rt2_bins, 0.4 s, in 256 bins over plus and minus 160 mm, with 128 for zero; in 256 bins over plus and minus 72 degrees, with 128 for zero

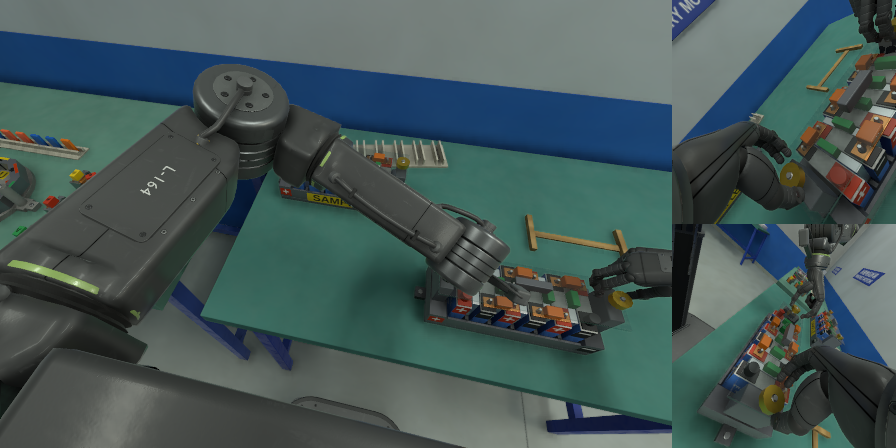R 411 -401 984, 0 0 -100, 18 98 0, 34, tips 5 16 104, 20 63 105, 5 63 105, -8 34 56, -18 32 50. L 412 -135 984, 0 0 -100, -96 26 0, 37, tips 12 -13 105, 20 -63 105, 5 -63 106, -8 -34 56, -18 -33 50. Base. Head 12 55. Camera 124 12 1467, 56 12 -82, 21 -98 0

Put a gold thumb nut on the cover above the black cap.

0 127 128 128 128 128 128 140 131 130 128 128 128 128 128 128 128 128 128 128 128 128 128 128 128 128 128 128 128 189 129 127 127 128 128 128 128 128 128 128 128 128 128 128 128 128 128 128 128 128
